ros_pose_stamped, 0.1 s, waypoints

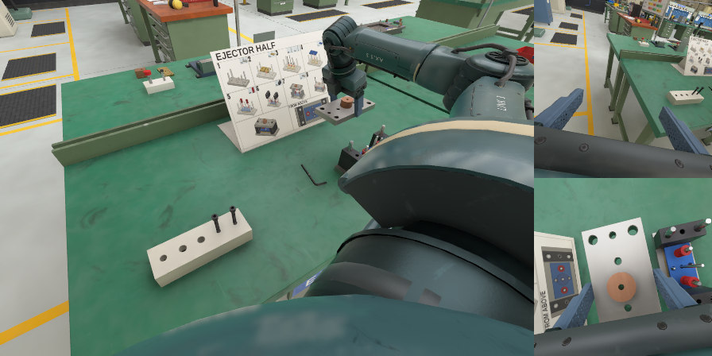R 375 -683 148, -7 -39 -92, -98 19 0, 84. L 278 389 265, 79 -53 -32, -56 -83 0, 110. Base. Head -46 45. Camera 87 -60 498, 49 -50 -71, -72 -70 0
right_pose: {position: {x: 0.3754, y: -0.6833, z: 0.1478}, orientation: {x: 0.622, y: -0.757, z: 0.129, w: 0.155}}
right_gripper: {position: 0.0839}
left_pose: {position: {x: 0.2783, y: 0.3889, z: 0.2651}, orientation: {x: 0.776, y: -0.238, z: 0.558, w: 0.170}}
left_gripper: {position: 0.1100}
base: {forward: 0.0000, left: 0.0000, turn_left: 0.000}
head: {pan: -0.797, tilt: 0.787}

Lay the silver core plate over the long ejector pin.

right_pose: {position: {x: 0.3635, y: -0.6782, z: 0.1536}, orientation: {x: 0.623, y: -0.755, z: 0.132, w: 0.156}}
right_gripper: {position: 0.0739}
left_pose: {position: {x: 0.2776, y: 0.3904, z: 0.2646}, orientation: {x: 0.776, y: -0.238, z: 0.559, w: 0.171}}
base: {forward: 0.0003, left: 0.0003, turn_left: 0.001}
head: {pan: -0.794, tilt: 0.787}
